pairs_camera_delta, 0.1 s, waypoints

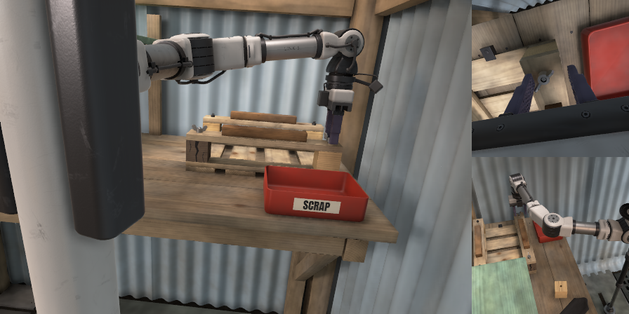R 244 -52 784, -6 96 28, -8 28 -96, 50. Base. Camera 1091, 7 -95 -30

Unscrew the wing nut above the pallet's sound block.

position x=+0 y=-3 z=+10 rotation rx=+0.0 ry=-0.1 rz=+0.1 | base forward=+0 left=+0 turn_left=+0.0
